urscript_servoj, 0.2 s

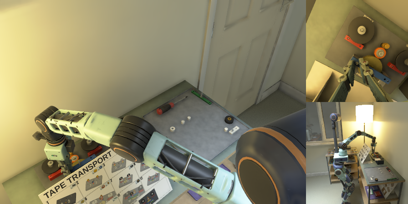R joints -33 60 -19 59 18 64 150, 626 270 101, 1 0 -100, 72 -70 1, 15. Torso joints 373. Base. Camera -60 420 1056, 55 -46 -70, -65 -76 0
servoj([-0.5842, 1.0387, -0.3294, 1.0238, 0.3130, 1.1135, 2.6136])
rq_move(228)
set_torso([0.373])
set_base([0.000, 0.000, 0.0000])

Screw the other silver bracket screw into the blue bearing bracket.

servoj([-0.5839, 1.0394, -0.3289, 1.0235, 0.3108, 1.1127, 2.6100])
rq_move(213)
set_base([0.000, 0.000, -0.0003])
